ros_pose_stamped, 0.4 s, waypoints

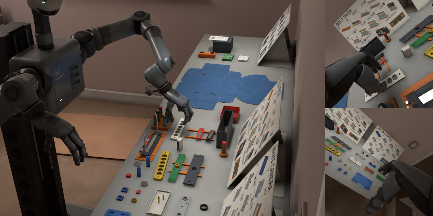R 381 -471 1110, 0 0 -100, 100 0 0, 96, tips 17 -13 122, 29 106 123, 6 107 125, -18 107 121. L 545 137 906, 1 0 -100, -100 -1 -1, 42, tips 17 -18 124, 26 -76 124, 6 -77 125, -13 -40 67. Base. Camera 983 -1344 1789, -29 83 -47, 95 31 -3
right_pose: {position: {x: 0.3809, y: -0.4711, z: 1.1100}, orientation: {x: -0.707, y: -0.707, z: 0.000, w: 0.000}}
right_gripper: {position: 0.0960}
right_thumb: {thumb_x: 0.0168, thumb_y: -0.0127, thumb_z: 0.1219}
right_index: {index_x: 0.0291, index_y: 0.1060, index_z: 0.1235}
right_middle: {middle_x: 0.0056, middle_y: 0.1070, middle_z: 0.1246}
right_ring: {ring_x: -0.0180, ring_y: 0.1068, ring_z: 0.1211}
left_pose: {position: {x: 0.5452, y: 0.1371, z: 0.9062}, orientation: {x: -0.712, y: 0.702, z: -0.001, w: 0.003}}
left_gripper: {position: 0.0419}
left_thumb: {thumb_x: 0.0167, thumb_y: -0.0178, thumb_z: 0.1241}
left_index: {index_x: 0.0261, index_y: -0.0755, index_z: 0.1244}
left_middle: {middle_x: 0.0056, middle_y: -0.0768, middle_z: 0.1246}
left_ring: {ring_x: -0.0131, ring_y: -0.0404, ring_z: 0.0666}
base: {forward: 0.0000, left: 0.0000, turn_left: 0.000}

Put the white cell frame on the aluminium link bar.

right_pose: {position: {x: 0.3814, y: -0.4717, z: 1.1095}, orientation: {x: -0.707, y: -0.707, z: 0.000, w: 0.000}}
left_pose: {position: {x: 0.5444, y: 0.1398, z: 0.8546}, orientation: {x: -0.711, y: 0.704, z: -0.003, w: 0.001}}
left_gripper: {position: 0.0426}
left_thumb: {thumb_x: 0.0168, thumb_y: -0.0170, thumb_z: 0.1241}
left_index: {index_x: 0.0261, index_y: -0.0765, index_z: 0.1243}
left_middle: {middle_x: 0.0056, middle_y: -0.0758, middle_z: 0.1246}
left_ring: {ring_x: -0.0131, ring_y: -0.0404, ring_z: 0.0673}
base: {forward: 0.0002, left: 0.0000, turn_left: 0.000}
